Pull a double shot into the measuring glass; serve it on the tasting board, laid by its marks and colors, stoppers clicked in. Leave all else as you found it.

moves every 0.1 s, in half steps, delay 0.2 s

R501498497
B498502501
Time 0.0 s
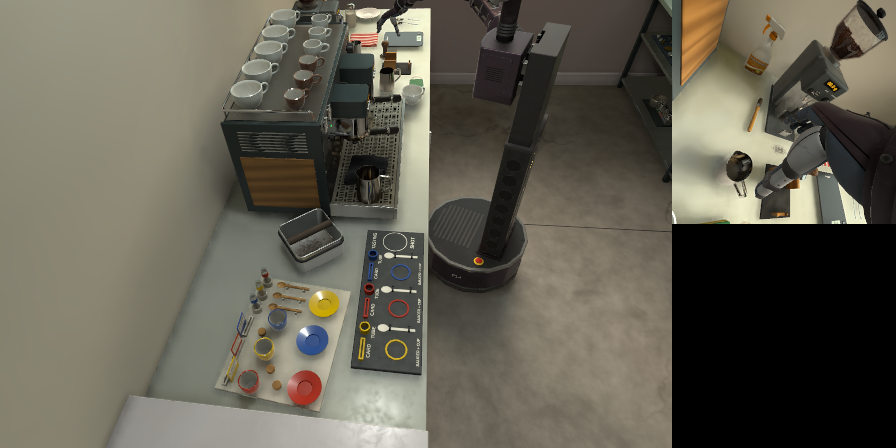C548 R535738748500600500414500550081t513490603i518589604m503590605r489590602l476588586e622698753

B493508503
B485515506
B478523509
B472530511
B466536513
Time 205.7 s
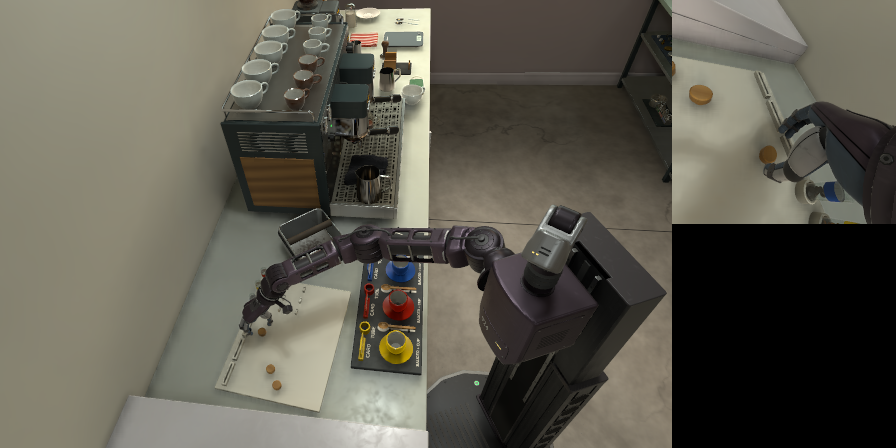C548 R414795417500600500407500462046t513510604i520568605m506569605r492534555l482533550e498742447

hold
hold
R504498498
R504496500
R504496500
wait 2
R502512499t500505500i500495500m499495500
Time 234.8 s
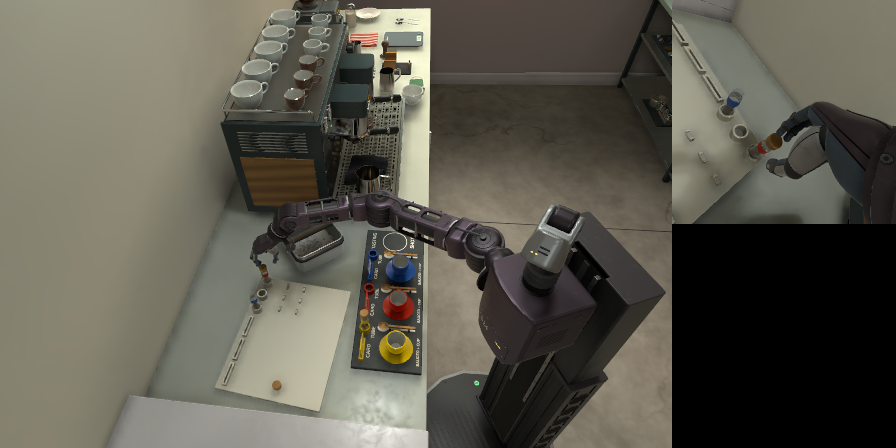C548 R417778464499600500401499488034t512517604i520563606m505563607r492534555l482533550e506731467

R491520496m500499499
R499522498
R504520500
R504512500
R504506498
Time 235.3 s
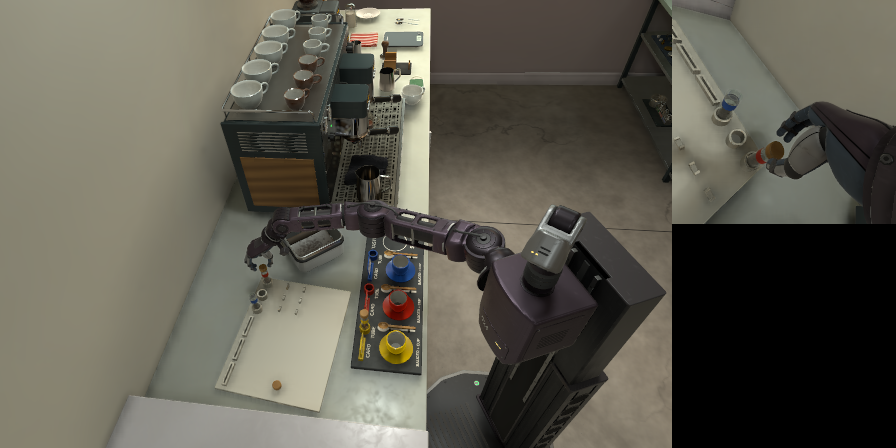C548 R413782463499600500401499488032t512517604i520562606m505561605r492534555l482533550e503733461

R503502496
hold
R504498498
hold
Rt500509500i500490500m500491500
Rt500512500i500488500m500488500
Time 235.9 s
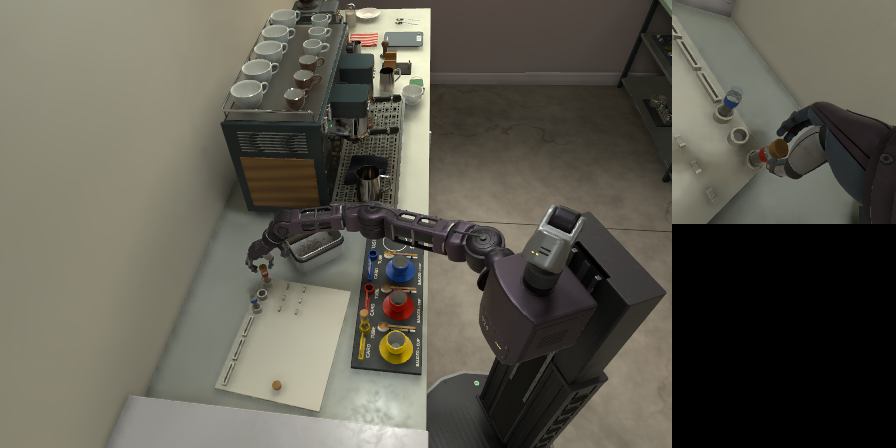C548 R413784463499600500401499488032t512517604i520562606m505561605r492534555l482533550e503733461

Rt500507500i500493500m500494500
Rt501505499i500498499m500499499
Rt501511496i499497498m500497497r500500498l500500498
Rt501515495i499494498m500494497
Ri499494498r500500497
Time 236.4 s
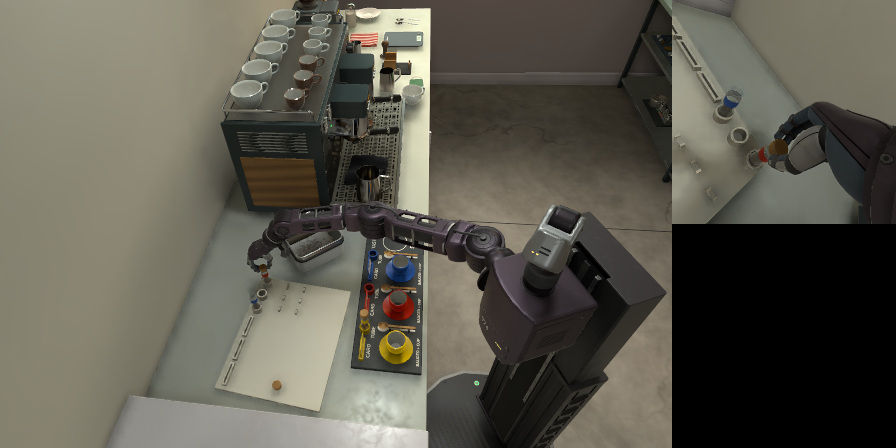C548 R413784464499600500401499488020t513523605i520555606m505556605r492534555l482533549e503733461

Rt501514496i499492497m500492497l501500498
Rr500500498
Ri499492498r500500498l500500498
Rr500500498l500500498
hold
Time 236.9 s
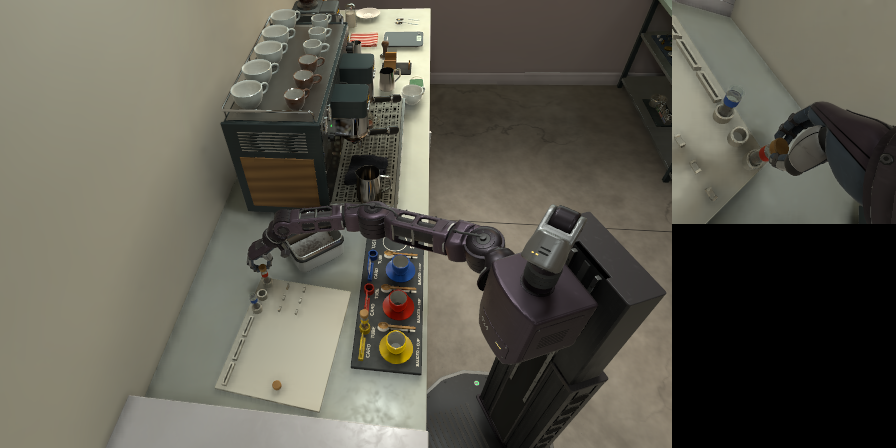C548 R413784464499600500401499488018t513524604i520554605m506555605r492533551l483533546e503733461

Ri498493498r500500498l500501498
R504496498
hold
Rr500501499l500501499
hold
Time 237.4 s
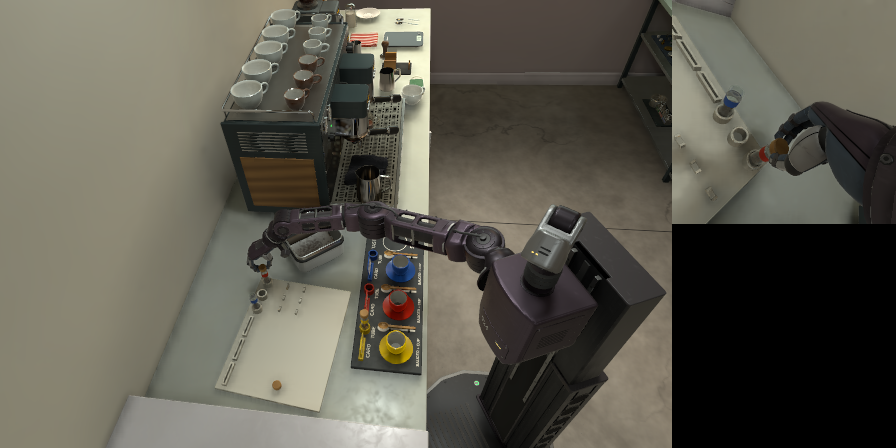C548 R413783463499600500401499488018t513524604i520554605m506555605r492533549l482534544e503733461

hold
R504472498
R507450496r500501499
R533446494500494500500
R562454490500488500500
R588470487500484500500
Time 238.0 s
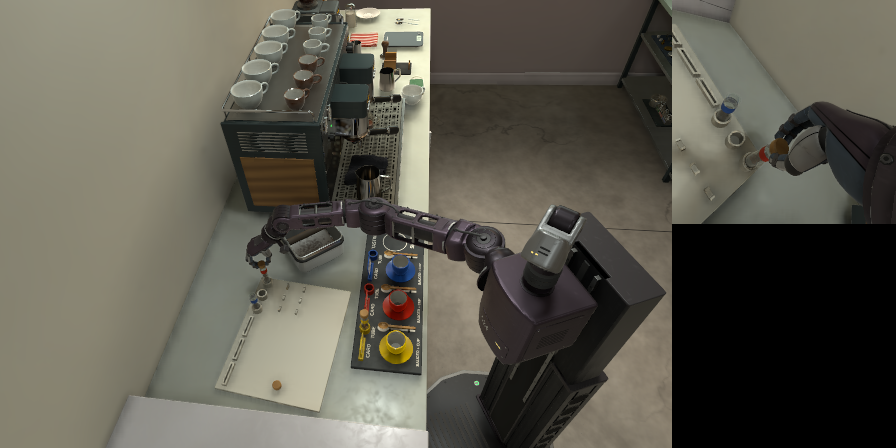C548 R415776463499600500401499487018t513524604i520554605m506555605r492535548l482535543e506730466

R606484482499482498500
R612492481499480498500r499501499
R614494480499480498500
R616496479499480498500
R614496480499480498500
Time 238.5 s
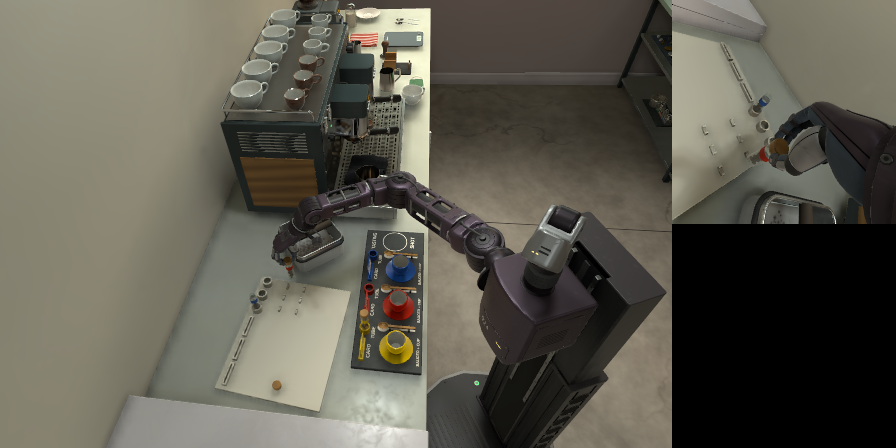C548 R441771459499600501404499471018t513524604i520554605m506555605r491536547l482535543e528726487

R615496482499478498500
R614494480498478496500
R614496480498480496500e588474526
R612496481499480498500
R612498481499478498500
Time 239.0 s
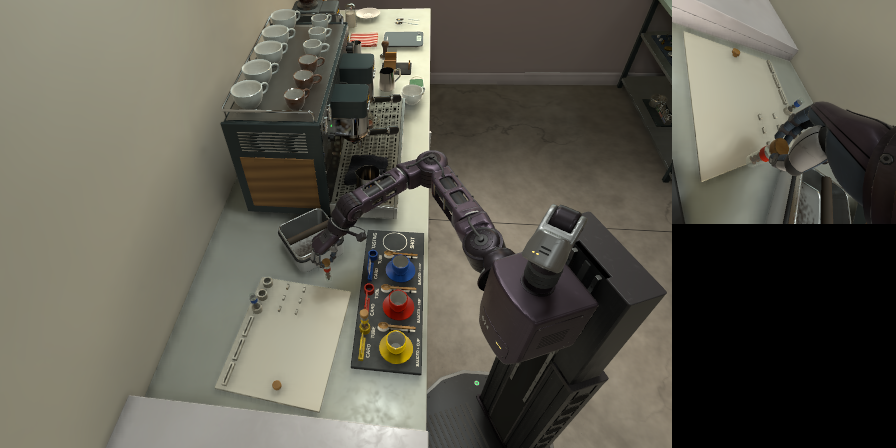C548 R471770455499600501411500454018t513524604i520554605m506555605r491536547l482535543e550719496

R610502480499478498500
R586512484499484498500
R561520488499490498500
R530516493499494498500
R509506495
